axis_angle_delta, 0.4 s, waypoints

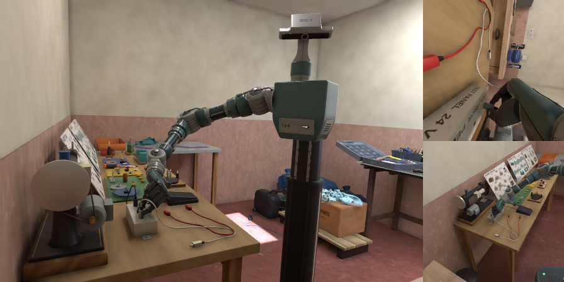R 593 -252 888, 81 7 -59, -4 100 6, 0, tips 16 36 124, 16 59 125, 7 45 63, -10 43 56, -22 42 51. Base. Camera 1064 393 1203, -77 -63 -12, -64 77 4

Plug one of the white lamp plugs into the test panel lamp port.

position: 0.0 0.0 0.2; rotation: -0.79 -0.06 0.61 2.5; gripper: 0.0; thumb: 0.5 2.3 -1.0; index: 0.5 -2.4 -1.1; middle: 0.0 0.0 0.1; ring: 0.0 0.0 0.0; little: 0.0 0.0 0.0
base: 0.0 0.0 0.0
